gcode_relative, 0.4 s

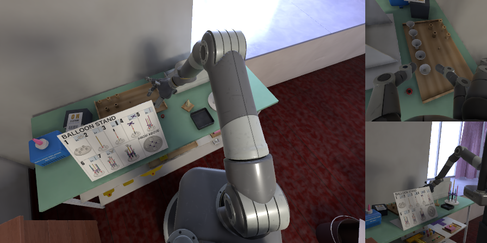R 579 422 122, -13 73 -67, 97 24 7, 45, tips 0 -35 176, 30 124 157, 0 33 178, -30 123 158. Camera 6 165 938, 48 6 -87, 12 -99 0

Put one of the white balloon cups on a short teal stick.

G91 G1 X9.2 Y-21.8 Z-48.3 A-0.5 B-0.4 C2.9 S45.5
